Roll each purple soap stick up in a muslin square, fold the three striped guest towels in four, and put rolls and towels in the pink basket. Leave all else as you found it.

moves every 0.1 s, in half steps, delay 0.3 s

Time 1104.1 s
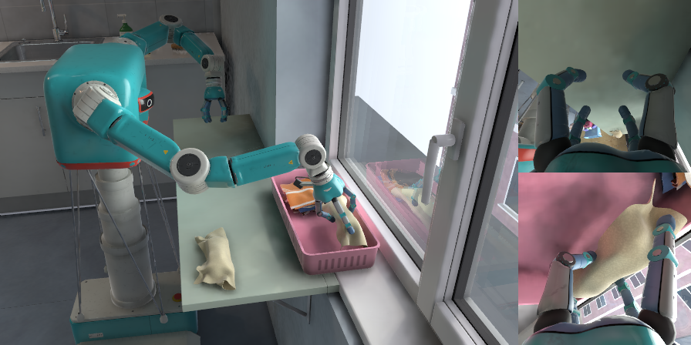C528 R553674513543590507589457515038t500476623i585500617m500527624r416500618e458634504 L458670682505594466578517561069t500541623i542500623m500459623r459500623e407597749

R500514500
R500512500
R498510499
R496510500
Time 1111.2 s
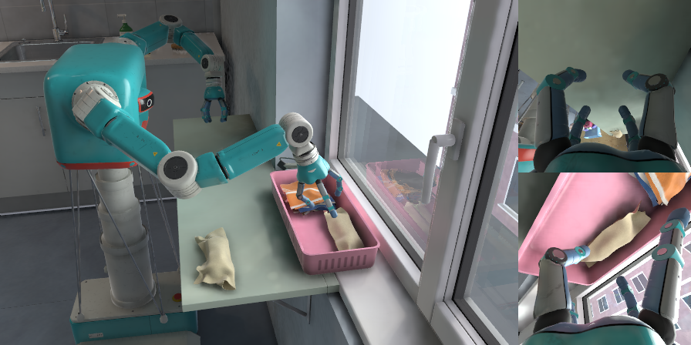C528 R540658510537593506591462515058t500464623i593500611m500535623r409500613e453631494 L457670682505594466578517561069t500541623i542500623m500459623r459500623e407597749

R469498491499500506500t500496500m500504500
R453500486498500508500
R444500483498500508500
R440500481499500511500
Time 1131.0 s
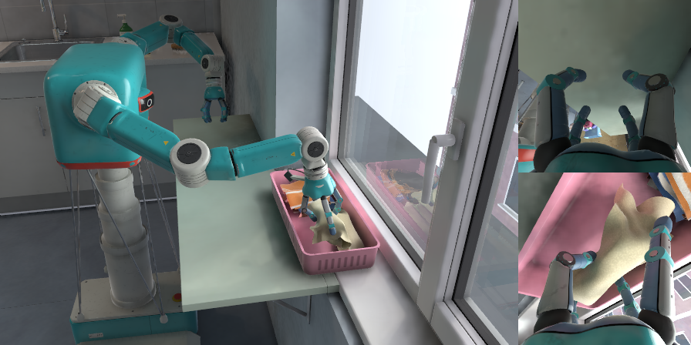C528 R541673510519598503597480516037t500476623i583500619m500526624r423500621e459628501 L457670682505594466578517561069t500541623i542500623m500459623r459500623e407596749

R498514499
R500514500
R497514501
R496512500499500502500
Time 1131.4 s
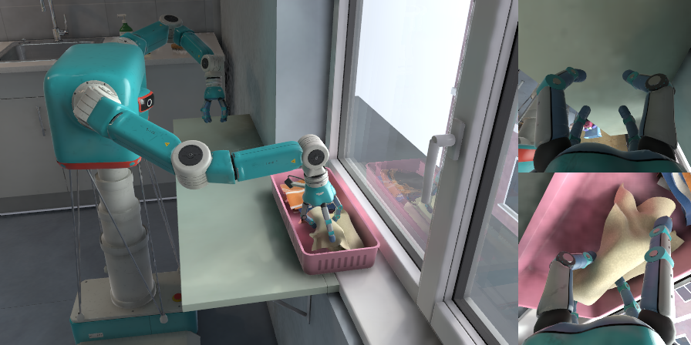C528 R541678510518598503597482516037t500476623i583500619m500526624r423500621e459629502 L457670682505594466578517561069t500541623i542500623m500459623r459500623e407596749

R496508498
R496506498
R494506499
R494504499
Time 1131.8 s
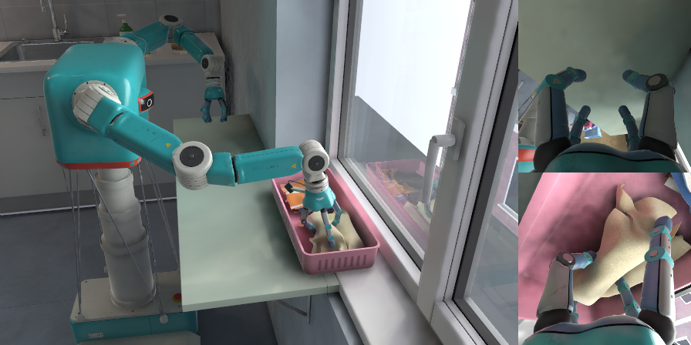C528 R540682510516599503597483516037t500476623i583500619m500526624r423500621e459630504 L457670682505594466578517561069t500541623i542500623m500459623r459500623e407596749

R494504499499500502500
R494504499
R496504500
R496502500
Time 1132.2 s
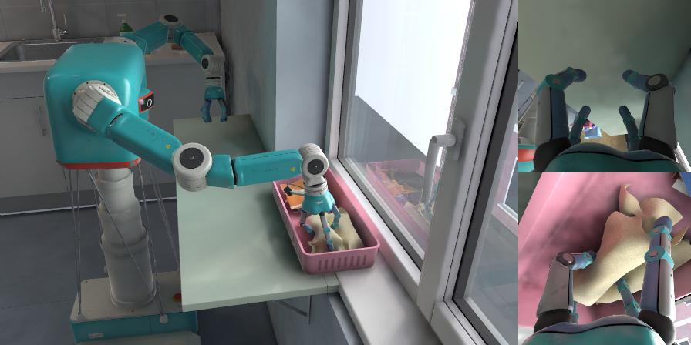C528 R540684510516599503597483516037t500476623i583500619m500526624r423500621e459631503 L457670682505594466578517561069t500541623i542500623m500459623r459500623e407596749

R496502500
hold
hold
hold
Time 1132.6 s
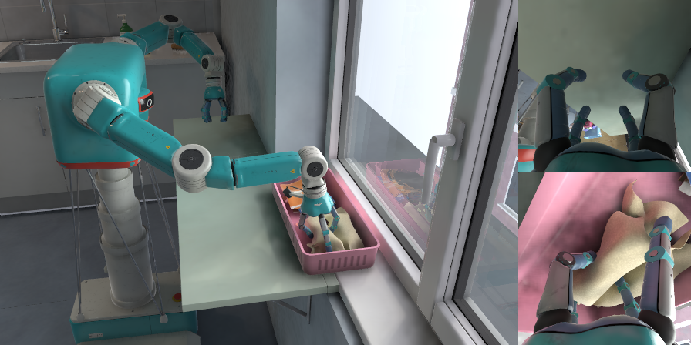C528 R539685510516599503597484516037t500476623i583500619m500526624r423500621e458632503 L457670682505594466578517561069t500541623i542500623m500459623r459500623e407596749

hold
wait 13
Rr502500501
Rt500513494i504500497m500480491r497500498
Rt500500498i507500495m500495497r488500493
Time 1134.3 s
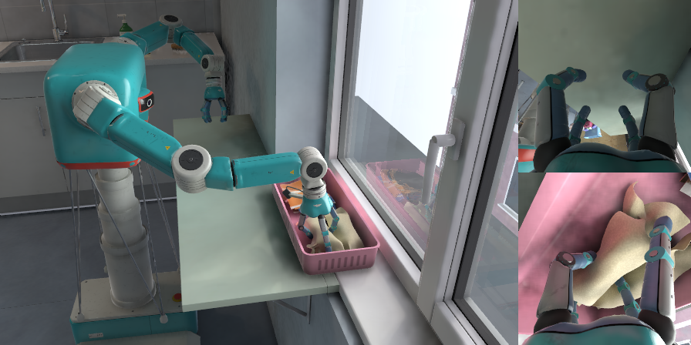C528 R539686510516599503597484516037t500476623i583500619m500526624r423500621e458632503 L457670682505594466578517561069t500541623i542500623m500459623r459500623e407596749

Rt500492500i512500491m500505500r484500490
Rt500491500m500507500r488500492
Rt500492500m500508500r490500492
Rt500496500i505500495
Rt500499500m500502500
Rt500501500
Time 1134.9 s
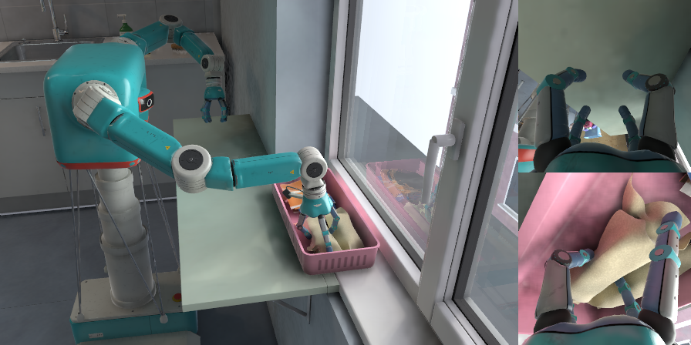C528 R539686510516599503597484516049t500468623i593500612m500530623r409500613e458632503 L457670682505594466578517561069t500541623i542500623m500459623r459500623e407596749

Ri502500498
Ri502500498
Ri502500498
hold
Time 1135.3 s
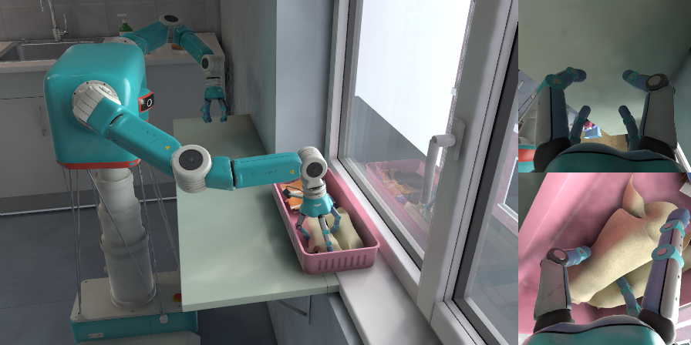C528 R539686510516599503597484516054t500466623i592500612m500534623r404500608e458632503 L457670682505594466578517561069t500541623i542500623m500459623r459500623e407596749

Ri502500498
R500496500i502500498
Ri502500498
Ri502500498
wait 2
R498490499i504500497
R498484499
R498480499
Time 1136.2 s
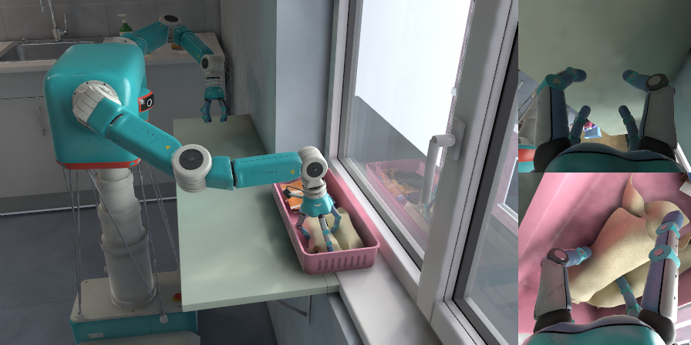C528 R539685510516599503597484516054t500466623i590500614m500534623r404500608e458632503 L457670682505594466578517561069t500541623i542500623m500459623r459500623e407596749

R496476500i503500497
R496474500501500498500i503500497
R496476498i503500497
R498476499i502500498
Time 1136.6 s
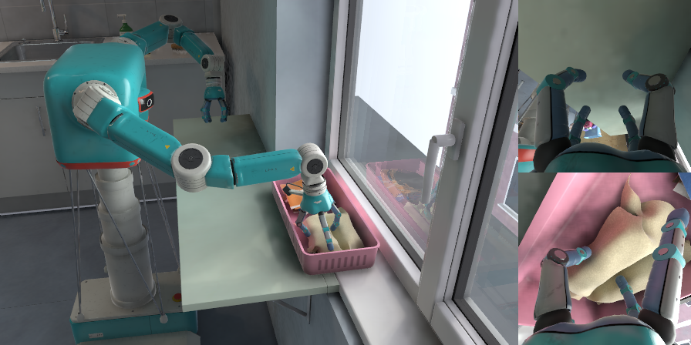C528 R539682510516599503597484516054t500466623i593500611m500534623r404500608e458631502 L457670682505594466578517561069t500541623i542500623m500459623r459500623e407596749

R497472501
R496470500501500498500
R496468500i502500498
R492464503i502500498
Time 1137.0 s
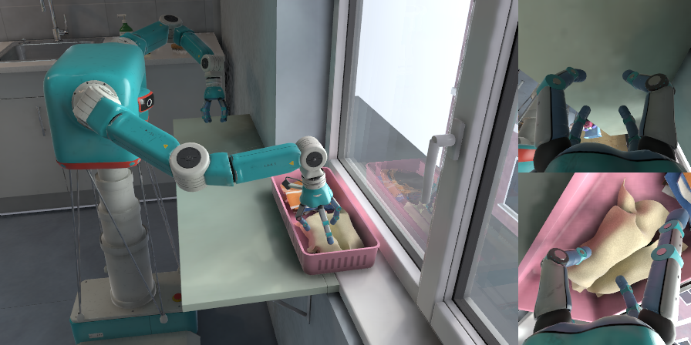C528 R538677510516599503597484516054t500466623i592500612m500534623r404500608e458629500 L457670682505594466578517561069t500541623i542500623m500459623r459500623e407596749

R489458504499500497500i502500498
R490456502
R488456501501500498500
R489454504i504500497
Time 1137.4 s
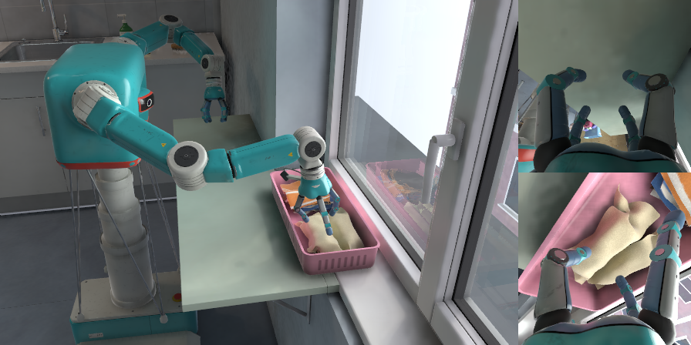C528 R537669510518598503597482516054t500466623i591500613m500534623r404500608e457627498 L458670682505594466578517561069t500541623i542500623m500459623r459500623e407596749

R489454504501500498500
R489452504
R487454503501500498500i503500497
R490464502i503500497
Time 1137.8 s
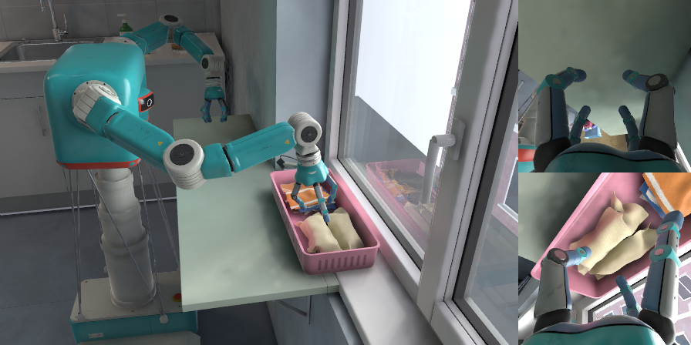C528 R535660511519598503597480516054t500466623i592500613m500534623r404500608e456625495 L457670682505594466578517561069t500541623i542500623m500459623r459500623e407596749

R493476501i503500497
Ri502500498
R498494499
hold
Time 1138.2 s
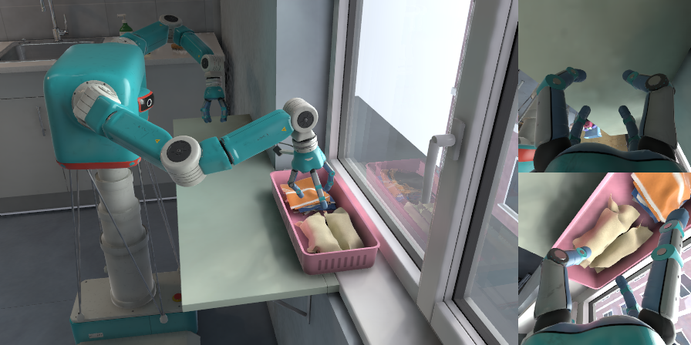C528 R533652511520598504597480516054t500466623i593500612m500534623r404500608e456622494 L457670682505594466578517561069t500541623i542500623m500459623r459500623e407596749

Ri502500498
R496496503t500496500i504500496m500504500
R489494508499498497500t500487500m500512500
R478492513t500479500m500521500
R465490521499496497500t500475500m500526500
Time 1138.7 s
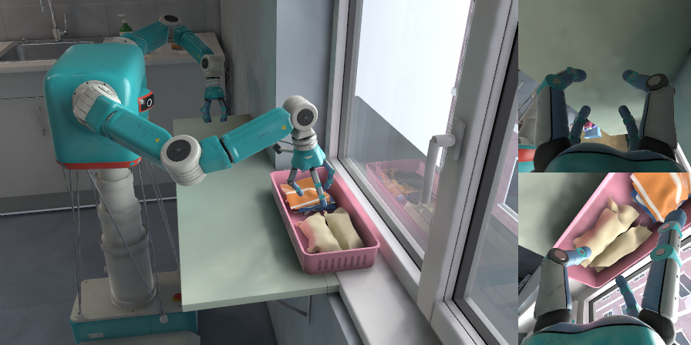C528 R533652511520598504597480516055t500466623i591500613m500534623r404500608e456622494 L457670682505594466578517561069t500541623i542500623m500459623r459500623e407596749

R457486528500494496500t500472500m500529500e478504473
R454486529500494496500t500482500m500522499
R454486529499494497500
R454486529499494497500t500496499m500504499e481496479
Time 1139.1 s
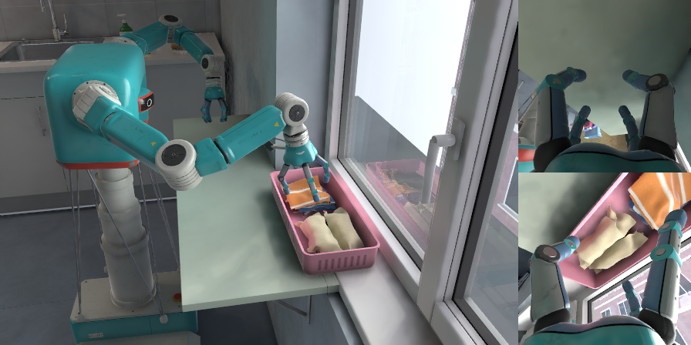C528 R527650516523597504595477519108t500439624i592500612m500560624r404500608e452623489 L457670682505594466578517560069t500541623i542500623m500459623r459500623e407597749

R454486530500494496500e480488477
R454486529500494496500t500498500e481490479
R454486529499494497500e484494483
R456486530499494497500e487488485
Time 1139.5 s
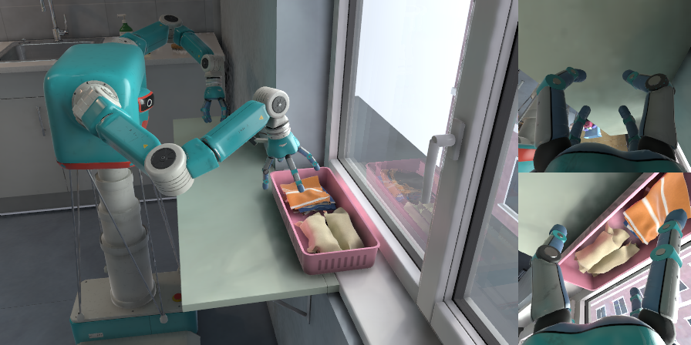C528 R517647523526596504594474524126t500428623i592500612m500573623r404500608e447623484 L458670682505594466578517560069t500541623i542500623m500459623r459500623e407596749

R456486530497494496500e485480481
R454486529500494496500e486480484
R454484529500494496500e491490491
R454486529499494497500
